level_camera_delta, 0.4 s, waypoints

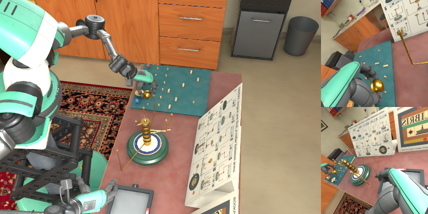R -233 945 519, -14 48 87, 96 27 1, 96, tips 15 -12 123, 21 106 124, 4 106 125, -13 107 122, -28 104 102. L -82 1022 1005, 1 100 0, -95 1 -31, 29, tips 15 -24 124, 23 -69 126, 6 -68 125, -10 -40 61, -21 -40 55. Base. Camera 1869, -2 74 67, 100 2 0

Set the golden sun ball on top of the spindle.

R500500499499500499500t500500500i500500500r500500500 L497424445500477500485t502485496i499509498m500507497r500499496l500500498 B500500500
